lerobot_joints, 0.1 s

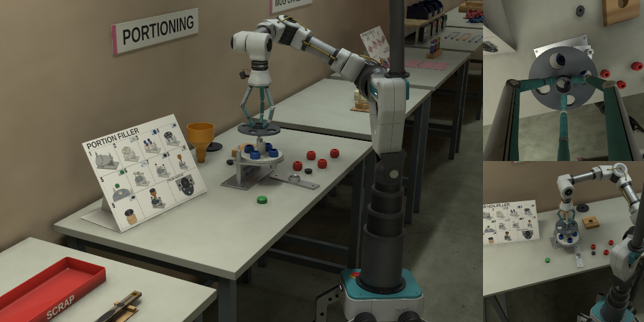R joints 123 24 -104 92 -64 88 49, 494 4 220, 0 0 -100, -96 -26 0, 33, tips 0 -23 198, 20 12 199, -19 12 199. Torso joints 295. Base. Camera 655 2280 900, -4 -94 -34, -100 4 0
{"j1.pos": 123.2, "j2.pos": 24.1, "j3.pos": -103.7, "j4.pos": 91.7, "j5.pos": -64.2, "j6.pos": 88.1, "j7.pos": 48.8, "grip.pos": 19, "thumb_x.pos": 0.0, "thumb_y.pos": -22.8, "thumb_z.pos": 198.1, "index_x.pos": 20.1, "index_y.pos": 12.2, "index_z.pos": 199.3, "middle_x.pos": -19.2, "middle_y.pos": 11.9, "middle_z.pos": 199.1, "t1.pos": 294.8, "forward.pos": 0.0, "left.pos": 0.0, "turn_left.pos": 0.0}

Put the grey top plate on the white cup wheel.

{"j1.pos": 123.1, "j2.pos": 24.2, "j3.pos": -103.8, "j4.pos": 92.3, "j5.pos": -64.4, "j6.pos": 87.8, "j7.pos": 49.2, "grip.pos": 10, "thumb_x.pos": 0.0, "thumb_y.pos": 2.7, "thumb_z.pos": 189.3, "index_x.pos": -15.5, "index_y.pos": -8.2, "index_z.pos": 183.3, "middle_x.pos": 15.7, "middle_y.pos": -7.3, "middle_z.pos": 183.1, "t1.pos": 294.9, "forward.pos": 0.0, "left.pos": 0.2, "turn_left.pos": 0.0}
